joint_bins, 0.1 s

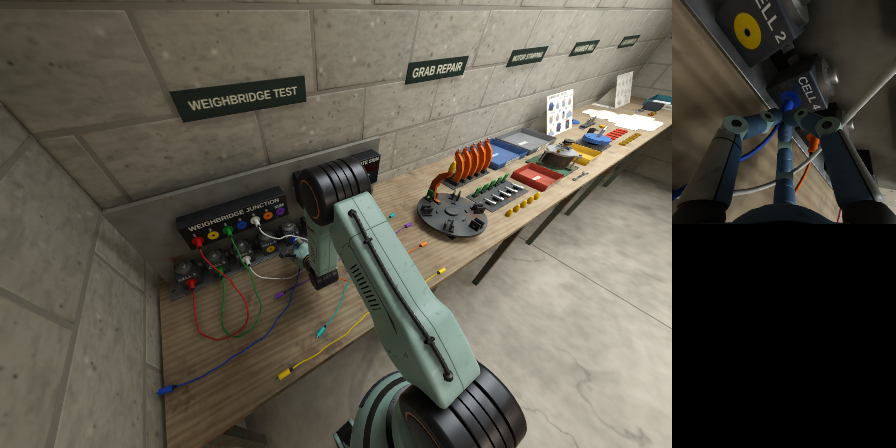R joints 0 50 120 2 -61 60, 614 -7 895, 91 -3 -41, 17 -87 46, 3, tips 0 -11 147, 6 3 145, -9 6 147. Torso joints 310. Base. Camera 40 167 1567, 62 -38 -69, -52 -85 0

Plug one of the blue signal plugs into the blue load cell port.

128 128 128 128 128 128 0 128 128 128 128 128 128 128 128 128 128 128 128 128
